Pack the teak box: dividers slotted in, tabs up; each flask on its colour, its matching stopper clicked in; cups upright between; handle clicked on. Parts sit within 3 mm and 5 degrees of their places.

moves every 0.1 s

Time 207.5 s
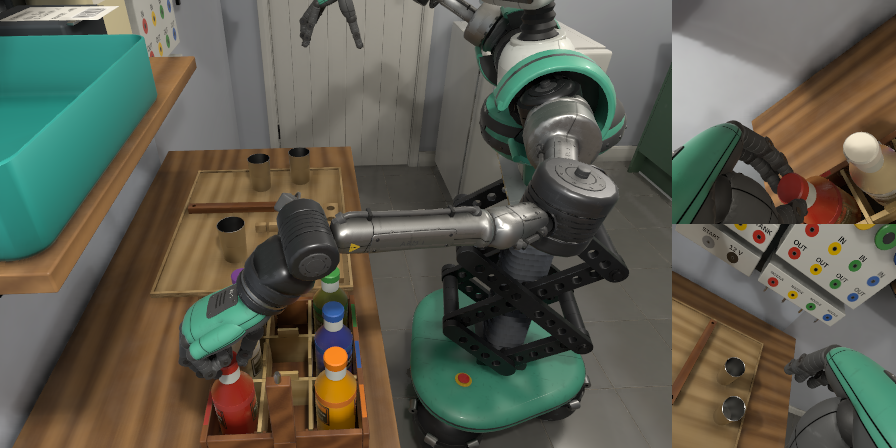C536 R495569509500600499401500516096t515488623i521606624m504606625r487607622l472604602e550550581 L465620340501600501600499509017t520468623i519432625m505440625r490457556l478458551e567581368

L500501501t498487496i502510498m500505498
Lt497500500i502500500m499499500
Lt498501500i500499500m498498500
L499502500t498501500i500498500m500497500
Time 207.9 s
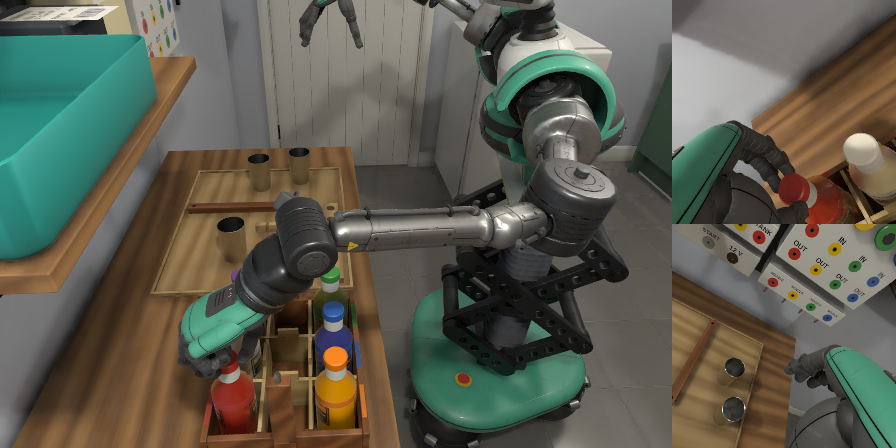C536 R495569509500600499401500516096t515488623i521606624m504606625r487607622l472604602e550550581 L465620340502600501600498509021t520471624i522430626m504438625r490457556l478458551e567581368

Lt499501500i500498500m500497500
Lt498506500i500495500m500492500r500501502l500501501
Lt497511500i501491499m501487500
Lt496511500i501494499r500501505l500501504
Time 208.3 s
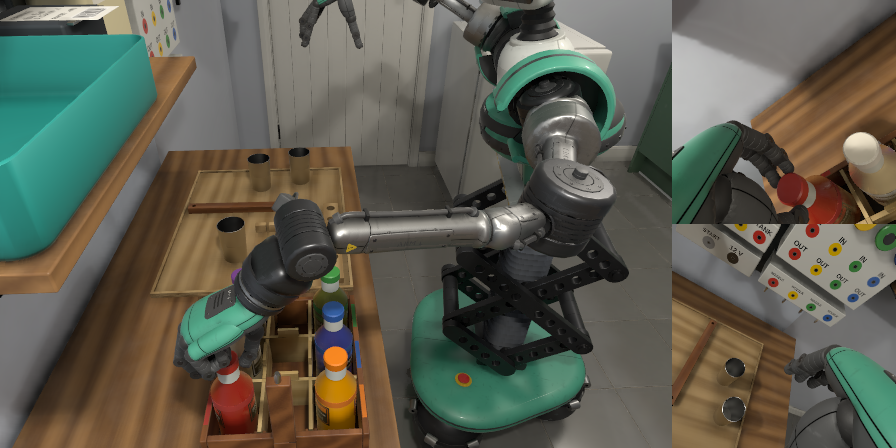C536 R495569509500600499401500516096t515488623i521606624m504606625r487607622l472604602e550550581 L465621340502600501600498509033t518476624i522425626m504431625r490458557l477459551e567582368

Lt497505501i501498500m502494501r500501504l502502505
Li501503501m501499501r500501507l501501506
Li501503500
Lr500501504l500500504
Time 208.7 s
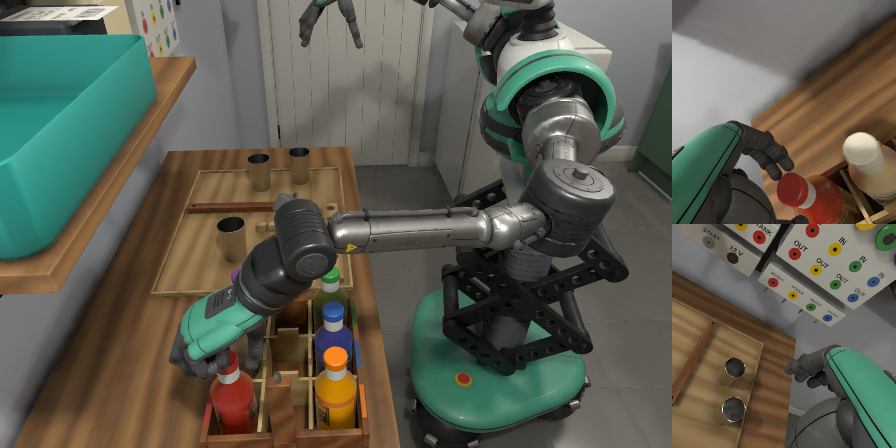C536 R495569509500600499401500516096t515488623i521606624m504606625r487607622l472604602e550550581 L465621340502600501600498509042t515481625i524425626m506425626r490459564l478461557e567582368

L500498500r500500502l500500502
L501497500l501500501
Lr500500501
hold
